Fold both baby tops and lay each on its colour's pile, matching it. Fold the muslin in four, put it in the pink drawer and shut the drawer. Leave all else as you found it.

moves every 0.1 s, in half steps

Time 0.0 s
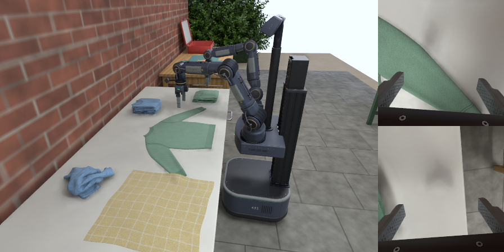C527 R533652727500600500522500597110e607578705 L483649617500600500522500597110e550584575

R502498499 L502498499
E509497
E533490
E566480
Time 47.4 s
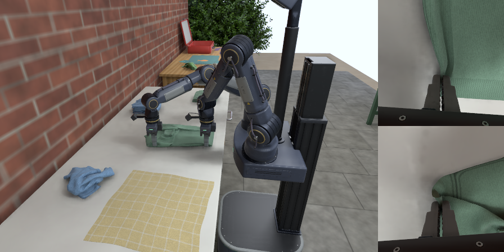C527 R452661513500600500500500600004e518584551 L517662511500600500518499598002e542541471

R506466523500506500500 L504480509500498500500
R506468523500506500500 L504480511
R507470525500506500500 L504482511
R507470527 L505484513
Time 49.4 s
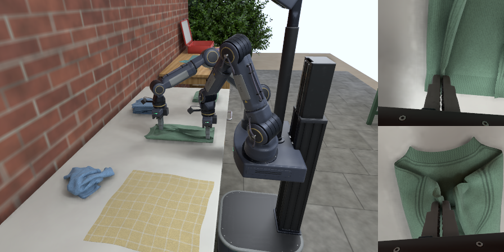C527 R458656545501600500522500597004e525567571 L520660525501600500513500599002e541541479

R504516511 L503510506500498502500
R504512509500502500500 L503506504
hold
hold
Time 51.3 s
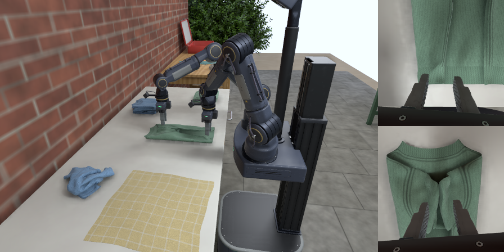C527 R461649553499600500509500600036e530561578 L520654528500600499529501596036e543541477

R540488529500468502500 L499490484500534502500
R549492532502468502500 L498492480500536502500
R553492533502468502500 L500492480500534502500
R557494532500468502500 L500494480498534502500
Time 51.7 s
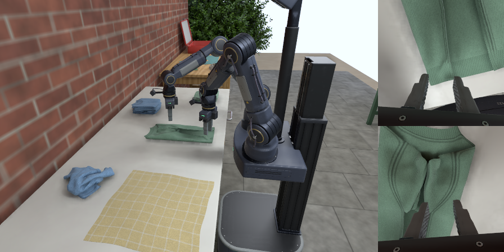C527 R471647559498600501485499599036e538555585 L520652524498600500553501585036e544540472

R561496532500468502500 L501496482499534504500
R560496526502470502500 L501496484500534502500
R561496519502468502500 L501496486500534502500
R557498510502468502500 L502498487498534502500
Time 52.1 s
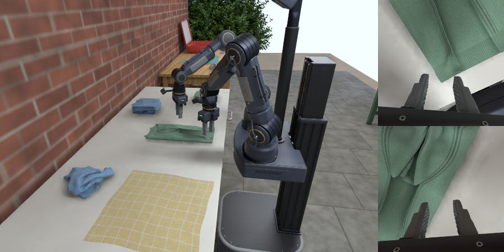C527 R483646565496600501462498593036e548549591 L519651521497600500572502569036e545540468

R556498504502468502500 L503500493499536504500
R552498496502466502500 L504498497499534504500
R550500493502466502500 L504498499498534502500
R547502491505466503500 L504500497498532502500
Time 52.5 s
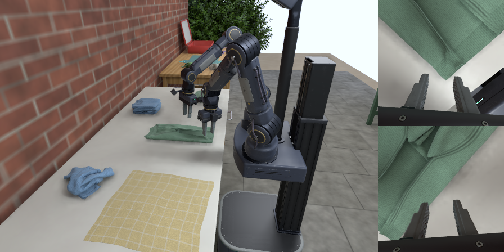C527 R494646565494600501441495580036e556545594 L520651520494600500588505548036e545540466

R547502489505466503500 L504500497499532504500
R547502491504466501500 L504500499497532505500
R547504491502466502500 L504500499497534505500
R549504491502466502500 L504502499498534502500
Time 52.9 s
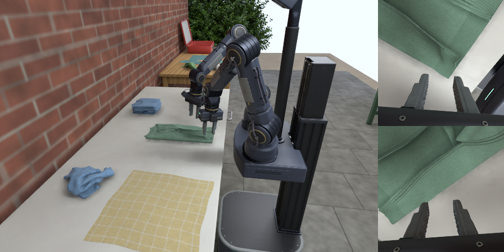C527 R504647563491600502422492562036e563543596 L520651520492600500596508525036e545540465

R551506491503466504500 L504502499498532502500
R553508490505464503500 L504502499499532504500
R553510488504466501500 L506502499499532504500
R554514484504468501500 L506506501498530502500
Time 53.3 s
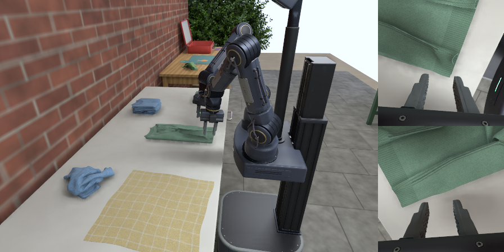C527 R515649561489599502409489540036e569541597 L521652520489599501599511501036e545540464

R558518481502468502500 L507510505496526503500
R552524472502474500500 L508514511498520502500
R543530468502480500500 L509518517498514500500
R531526470502486500500 L506518513498508500500
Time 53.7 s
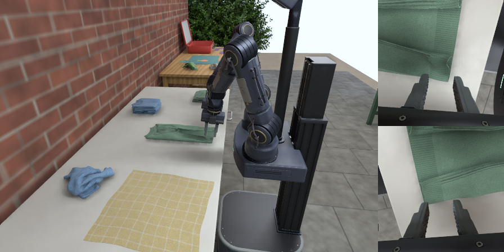C527 R525654556488599502403487522036e570541596 L522655522489599501598511485036e542541468

R522518478502490500500 L504512509500506500500
R512508488 L503504506
L502500502
hold
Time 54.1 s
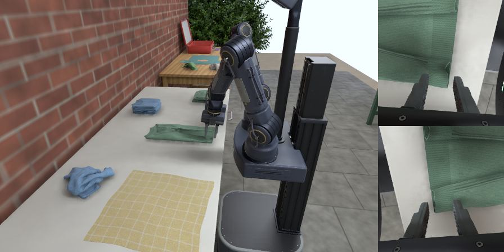C527 R528657553488599502402487517036e567541594 L523657523489599502598511483036e541542470

hold
R502504500 L502504498
R502512500 L502514498
R502518500 L502520498500500502500
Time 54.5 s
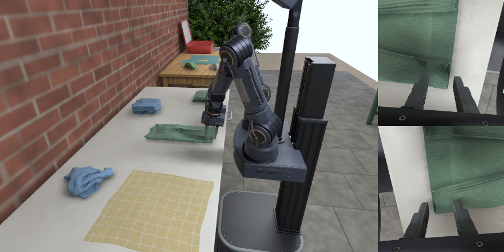C527 R528659553488599502402488517036e566541593 L523659523489599502598511483036e540542471

R502520500 L504522499
R504520499 L504522497
R504518499498500498500 L502522498
R502514500 L502516498
